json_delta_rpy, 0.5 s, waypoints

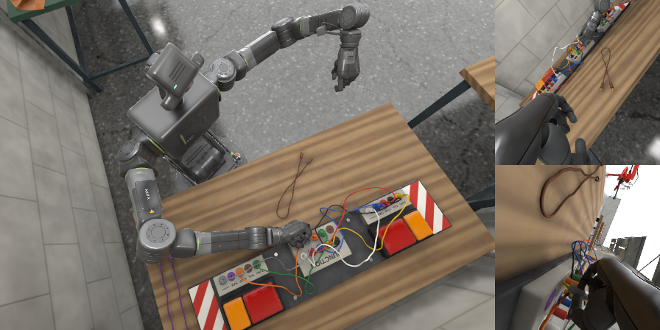R 705 -41 903, 90 8 -42, -13 99 -7, 0, tips 19 40 105, 18 61 107, 6 45 63, -11 43 56, -22 42 51. L 419 473 1042, 0 0 -100, -70 71 0, 15, tips 17 -25 106, 17 -68 108, 6 -43 75, -10 -40 66, -21 -39 60. Base. Camera 552 -159 1781, -23 21 -95, 76 65 -4

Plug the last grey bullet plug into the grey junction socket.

{"right": {"position": {"x": 11.3, "y": -4.2, "z": -0.6}, "thumb": {"thumb_x": 3.5, "thumb_y": 24.3, "thumb_z": -19.2}, "index": {"index_x": 5.5, "index_y": -25.3, "index_z": -17.8}, "middle": {"middle_x": 0.0, "middle_y": -0.5, "middle_z": 0.7}, "ring": {"ring_x": -0.2, "ring_y": 0.3, "ring_z": -0.1}, "little": {"little_x": 0.7, "little_y": -0.9, "little_z": 0.8}}, "left": {"position": {"x": 0.1, "y": -0.1, "z": -0.1}, "rotation": {"roll": 0.1, "pitch": 0.0, "yaw": 0.0}, "thumb": {"thumb_x": 0.0, "thumb_y": -0.8, "thumb_z": -0.5}, "index": {"index_x": -0.1, "index_y": -0.1, "index_z": 0.1}, "middle": {"middle_x": 0.0, "middle_y": -0.4, "middle_z": 0.1}, "ring": {"ring_x": 0.0, "ring_y": -0.1, "ring_z": 0.3}, "little": {"little_x": 0.5, "little_y": 0.7, "little_z": -0.4}}}
